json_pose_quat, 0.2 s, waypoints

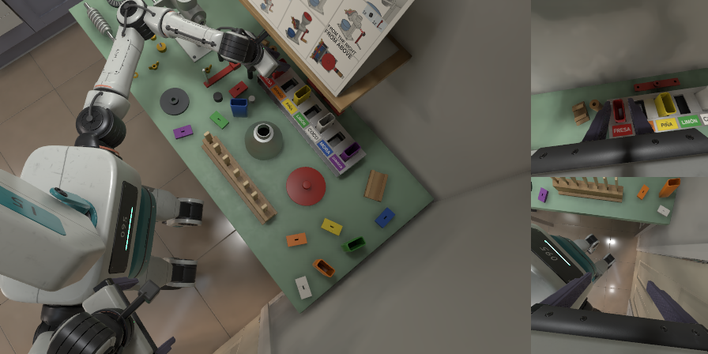R 250 -170 328, 0 0 -100, 64 -77 0, 128. L 485 537 116, 45 38 -81, 66 -75 1, 40. Camera 474 -51 1063, -1 23 -97, 100 6 0
{"right": {"position": [0.250, -0.170, 0.328], "rotation": [0.001, -0.940, -0.342, 0.000], "gripper": 0.128}, "left": {"position": [0.485, 0.537, 0.116], "rotation": [0.105, -0.891, -0.334, -0.290], "gripper": 0.040}}

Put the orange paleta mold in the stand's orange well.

{"right": {"rotation": [0.001, -0.940, -0.341, 0.000]}, "left": {"position": [0.494, 0.509, 0.128], "rotation": [0.097, -0.900, -0.302, -0.298]}}
